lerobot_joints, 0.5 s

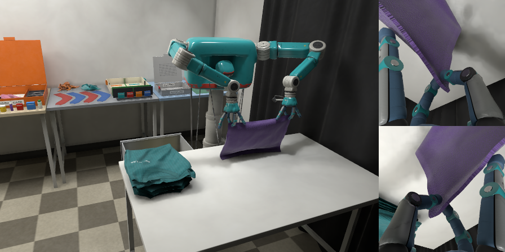R joints 89 22 -100 93 79 -60 81, 421 -13 1037, 15 4 -99, 96 22 16, 0, tips 0 -9 120, 82 0 119, 0 5 118, -75 0 122. L joints 67 84 -98 130 61 -56 82, 340 361 1037, 16 3 -99, -97 -21 -16, 0, tips 0 6 120, 83 0 119, 0 -6 120, -85 0 117. Torso joints 655. Base. Camera 1773 -472 1615, -91 15 -39, 15 99 3
{"right_j1.pos": 89.2, "right_j2.pos": 21.8, "right_j3.pos": -100.4, "right_j4.pos": 93.4, "right_j5.pos": 78.9, "right_j6.pos": -60.2, "right_j7.pos": 81.1, "right_grip.pos": 0, "right_thumb_x.pos": 0.0, "right_thumb_y.pos": -8.7, "right_thumb_z.pos": 120.2, "right_index_x.pos": 82.3, "right_index_y.pos": 0.0, "right_index_z.pos": 119.3, "right_middle_x.pos": 0.0, "right_middle_y.pos": 5.1, "right_middle_z.pos": 118.3, "right_ring_x.pos": -75.2, "right_ring_y.pos": 0.0, "right_ring_z.pos": 122.0, "left_j1.pos": 66.8, "left_j2.pos": 83.8, "left_j3.pos": -97.7, "left_j4.pos": 129.6, "left_j5.pos": 60.7, "left_j6.pos": -56.3, "left_j7.pos": 82.0, "left_grip.pos": 0, "left_thumb_x.pos": 0.0, "left_thumb_y.pos": 5.8, "left_thumb_z.pos": 119.8, "left_index_x.pos": 83.0, "left_index_y.pos": 0.0, "left_index_z.pos": 118.8, "left_middle_x.pos": 0.0, "left_middle_y.pos": -6.1, "left_middle_z.pos": 120.4, "left_ring_x.pos": -85.1, "left_ring_y.pos": 0.0, "left_ring_z.pos": 117.5, "t1.pos": 655.4, "forward.pos": 0.0, "left.pos": 0.0, "turn_left.pos": 0.0}

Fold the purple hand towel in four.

{"right_j1.pos": 86.3, "right_j2.pos": 18.7, "right_j3.pos": -102.4, "right_j4.pos": 87.5, "right_j5.pos": 72.4, "right_j6.pos": -57.0, "right_j7.pos": 81.8, "right_grip.pos": 0, "right_thumb_x.pos": 0.0, "right_thumb_y.pos": 8.0, "right_thumb_z.pos": 108.3, "right_index_x.pos": 85.5, "right_index_y.pos": 0.0, "right_index_z.pos": 117.8, "right_middle_x.pos": 0.0, "right_middle_y.pos": -16.8, "right_middle_z.pos": 101.2, "right_ring_x.pos": -75.5, "right_ring_y.pos": 0.0, "right_ring_z.pos": 121.9, "left_j1.pos": 62.8, "left_j2.pos": 79.7, "left_j3.pos": -97.4, "left_j4.pos": 124.2, "left_j5.pos": 52.2, "left_j6.pos": -53.5, "left_j7.pos": 85.2, "left_grip.pos": 0, "left_thumb_x.pos": 0.0, "left_thumb_y.pos": -10.4, "left_thumb_z.pos": 108.0, "left_index_x.pos": 84.9, "left_index_y.pos": 0.0, "left_index_z.pos": 117.2, "left_middle_x.pos": 0.0, "left_middle_y.pos": 20.1, "left_middle_z.pos": 98.5, "left_ring_x.pos": -85.8, "left_ring_y.pos": 0.0, "left_ring_z.pos": 117.3, "t1.pos": 655.4, "forward.pos": -0.1, "left.pos": 0.0, "turn_left.pos": 0.0}
